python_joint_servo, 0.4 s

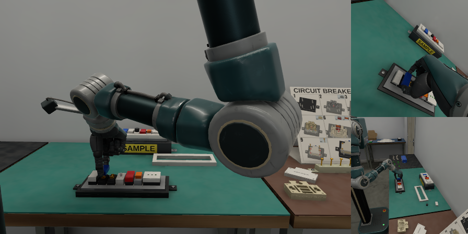R joints 1 23 -52 114 -15 -75 58, 367 -3 58, -1 1 -100, 100 1 -1, 22, tips 15 21 124, 15 71 125, 7 45 62, -10 43 56, -22 42 51. Torso joints 875. Base. Camera -224 -176 309, 98 -1 -19, -1 -100 2
arm.servo_j([0.023, 0.397, -0.909, 1.995, -0.267, -1.313, 1.007])
arm.gripper.move(0.022)
arm.move_thumb(0.015, 0.021, 0.124)
arm.move_index(0.015, 0.071, 0.125)
arm.move_middle(0.007, 0.045, 0.062)
arm.move_ring(-0.010, 0.043, 0.056)
arm.move_little(-0.022, 0.042, 0.051)
torso.move(0.875)
base.move(0.000, 0.000, 0.000)

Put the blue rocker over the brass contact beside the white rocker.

arm.servo_j([0.027, 0.402, -0.922, 1.984, -0.268, -1.305, 1.021])
arm.gripper.move(0.006)
arm.move_thumb(0.016, 0.033, 0.122)
arm.move_index(0.016, 0.059, 0.123)
arm.move_little(-0.022, 0.042, 0.050)
